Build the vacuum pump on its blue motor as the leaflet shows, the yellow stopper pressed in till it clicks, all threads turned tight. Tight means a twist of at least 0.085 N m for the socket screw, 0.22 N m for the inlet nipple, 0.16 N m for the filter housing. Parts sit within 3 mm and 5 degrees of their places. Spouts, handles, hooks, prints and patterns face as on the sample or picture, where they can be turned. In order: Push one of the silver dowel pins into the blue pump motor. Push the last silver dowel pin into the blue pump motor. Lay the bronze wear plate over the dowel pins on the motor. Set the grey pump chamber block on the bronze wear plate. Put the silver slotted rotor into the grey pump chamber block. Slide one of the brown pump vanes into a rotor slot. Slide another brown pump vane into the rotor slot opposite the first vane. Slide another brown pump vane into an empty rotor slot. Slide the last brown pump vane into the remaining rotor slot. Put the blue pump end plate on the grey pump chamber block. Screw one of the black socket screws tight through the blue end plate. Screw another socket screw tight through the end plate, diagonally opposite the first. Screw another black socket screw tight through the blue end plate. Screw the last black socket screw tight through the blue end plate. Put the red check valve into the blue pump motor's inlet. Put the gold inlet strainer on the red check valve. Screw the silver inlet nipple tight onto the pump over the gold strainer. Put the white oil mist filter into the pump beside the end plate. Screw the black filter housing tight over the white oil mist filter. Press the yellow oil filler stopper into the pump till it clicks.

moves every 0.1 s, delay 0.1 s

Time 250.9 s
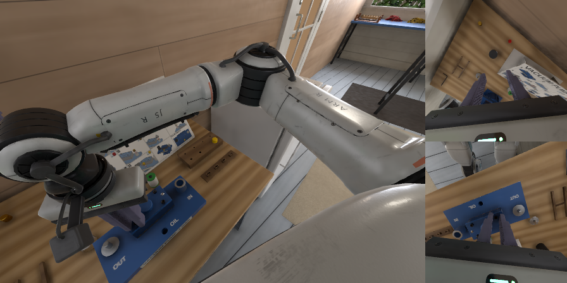C545 R454597279500600500412500452017e517529319 L385559308500600500500500600054e381510236

R501500500500444500500
R500500500500444499500
R500500500500444499500
R500500500500447500500
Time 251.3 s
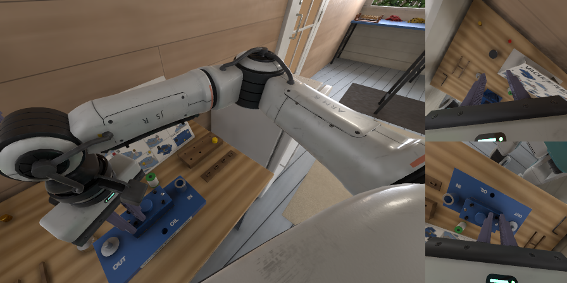C545 R454597279500600500467500406017e517531319 L385559308500600500500500600054e381510236

R500500500500467500500
R500500500500488500500
hold
hold
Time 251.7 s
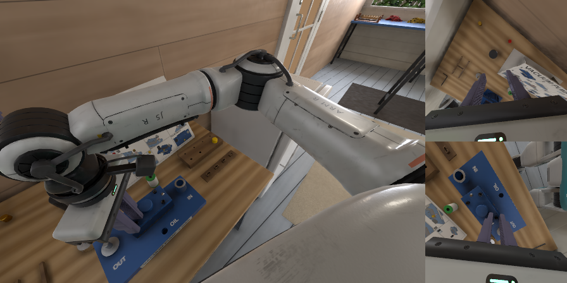C545 R454597279500600500507500400017e517532319 L385559308500600500500500600054e381510236

R500500500500501500483
hold
hold
hold
hold
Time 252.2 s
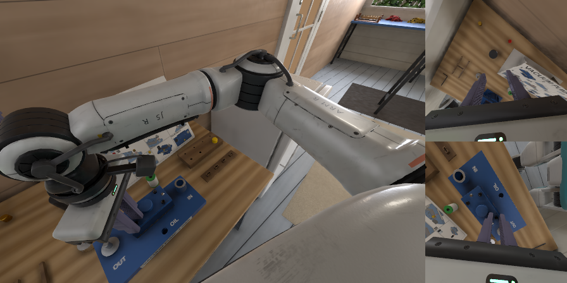C545 R454597279500600500506500400017e517531319 L385559308500600500500500600054e381510236

hold
hold
hold
R500500500500504500500
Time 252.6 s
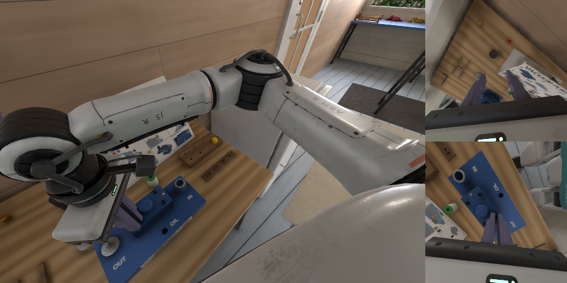C545 R454597279500600500506500400007e517531319 L385559308500600500500500600054e381510236

R500500500500523500500
R500500500500544500500e501494500
R500500500500554500500
R500500500500556500500
